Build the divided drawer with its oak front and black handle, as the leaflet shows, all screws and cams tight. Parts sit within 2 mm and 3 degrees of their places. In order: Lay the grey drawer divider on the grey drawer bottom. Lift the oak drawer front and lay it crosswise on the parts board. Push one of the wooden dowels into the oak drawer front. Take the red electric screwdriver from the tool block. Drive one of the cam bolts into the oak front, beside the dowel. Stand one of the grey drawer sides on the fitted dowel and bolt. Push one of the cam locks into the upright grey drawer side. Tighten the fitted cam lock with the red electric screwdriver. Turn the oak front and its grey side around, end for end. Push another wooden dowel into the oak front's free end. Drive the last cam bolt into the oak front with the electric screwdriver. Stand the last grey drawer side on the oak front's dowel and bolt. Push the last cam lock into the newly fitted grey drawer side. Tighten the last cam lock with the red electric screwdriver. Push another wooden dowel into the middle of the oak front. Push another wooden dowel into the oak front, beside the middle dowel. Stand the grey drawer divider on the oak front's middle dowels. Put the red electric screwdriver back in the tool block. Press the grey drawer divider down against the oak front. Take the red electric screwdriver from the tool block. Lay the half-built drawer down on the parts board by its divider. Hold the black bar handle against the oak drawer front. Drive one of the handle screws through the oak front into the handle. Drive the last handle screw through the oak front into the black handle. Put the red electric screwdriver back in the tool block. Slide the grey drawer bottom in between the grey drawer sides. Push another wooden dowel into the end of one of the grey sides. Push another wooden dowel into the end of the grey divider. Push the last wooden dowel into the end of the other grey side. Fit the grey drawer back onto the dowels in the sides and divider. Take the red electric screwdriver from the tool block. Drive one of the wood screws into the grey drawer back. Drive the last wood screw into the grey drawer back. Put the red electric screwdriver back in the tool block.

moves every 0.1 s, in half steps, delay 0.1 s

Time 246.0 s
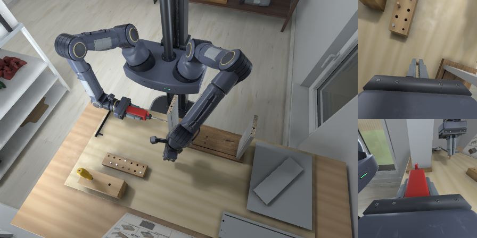C559 R452733391594517471471498404042e393645417 L485731336467594503507500600006e552639386

L602500551501482499500
L602500551501484499500
L601502549500484500500
L599502548500482500500
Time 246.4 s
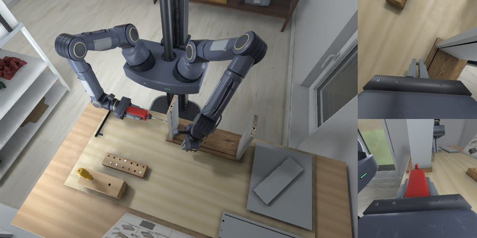C559 R452733391594517471471498404042e393645417 L507731346467594498494499600006e564631399

L596502545501482499500
L579508538501486499500
L555518528500492500500
L529526515500496500500
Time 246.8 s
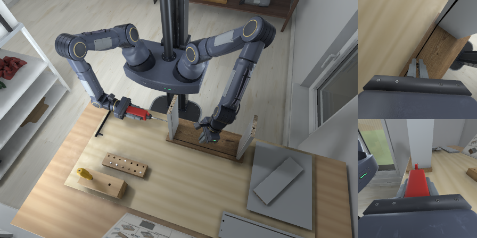C559 R452733391594517471471498404042e393645417 L526732354467594495482499598006e571626411

L512530508
L500520503
hold
hold
